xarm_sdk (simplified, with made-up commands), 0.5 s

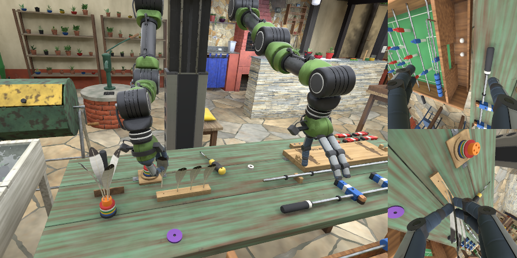R 621 -230 156, -38 41 -83, -82 27 50, 0, tips 0 -6 144, 12 7 146, -12 9 146. L 805 190 236, 41 10 -91, -91 13 -40, 126, tips 0 75 145, 12 -74 147, -12 -74 147. Base. Camera 1215 -296 571, -87 24 -42, 24 97 6
right.set_servo_cartesian([620.8, -230.2, 156.2, 148.8, 13.5, -116.4])
right.set_gripper_position(0)
right.move_thumb(0.0, -6.4, 144.3)
right.move_index(11.5, 7.2, 146.1)
right.move_middle(-11.5, 8.7, 145.8)
left.set_servo_cartesian([804.6, 189.5, 236.4, -156.3, 8.0, -94.4])
left.set_gripper_position(850)
left.move_thumb(0.0, 75.2, 145.4)
left.move_index(11.5, -74.1, 146.5)
left.move_middle(-11.5, -74.1, 146.5)
base.move(0.0, 0.0, 0.0)

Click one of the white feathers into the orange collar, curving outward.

right.set_servo_cartesian([550.6, -281.4, 205.9, 151.9, 17.5, -146.9])
right.move_thumb(0.0, 4.3, 139.5)
right.move_index(11.5, -1.4, 142.3)
right.move_middle(-11.5, 0.2, 142.5)
left.set_servo_cartesian([803.3, 189.0, 237.2, -156.3, 8.0, -94.4])
base.move(0.1, 0.1, 0.0)
